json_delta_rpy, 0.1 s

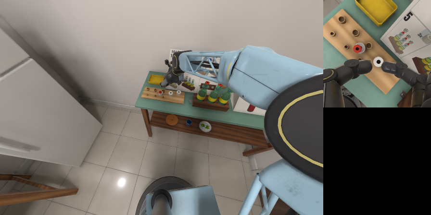R 72 841 139, -10 43 -90, 92 39 9, 16, tips 0 -21 158, 30 119 162, 0 18 160, -30 120 162. Base. Head 83 55. Camera -51 275 675, 7 56 -82, 99 -12 0

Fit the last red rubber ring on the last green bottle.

{"arm": {"position": {"x": -4.5, "y": 1.7, "z": -5.5}, "rotation": {"roll": 0.0, "pitch": 0.3, "yaw": -3.5}, "grip": 0.23, "index": {"index_x": 0.0, "index_y": -3.6, "index_z": 2.8}, "ring": {"ring_x": 0.0, "ring_y": 1.4, "ring_z": -1.3}}}
